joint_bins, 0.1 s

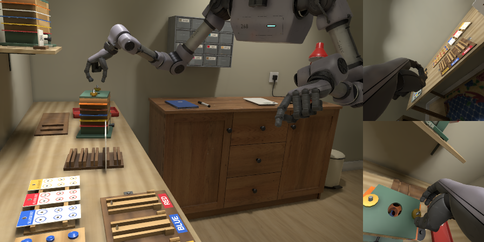R joints 13 35 100 7 -88 50, 503 -531 230, 0 0 -100, 65 -76 0, 40, tips 15 19 124, 23 74 125, 5 74 125, -11 40 66, -27 38 59. L joints -15 27 124 2 -48 3, 472 388 220, 43 30 -85, -90 25 -36, 0, tips 32 -78 94, 26 -110 121, 5 -40 64, -11 -38 59, -27 -36 54. Torso joints 614. Base. Camera 1122 654 396, -68 -69 -26, -72 69 5

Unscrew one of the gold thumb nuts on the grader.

125 126 124 126 135 128 106 128 128 128 128 128 128 128 128 128 128 128 128 128 128 128 128 128 128 128 128 128 0 128 128 128 128 128 128 128 128 128 128 128 128 128 128 128 128 128 128 128
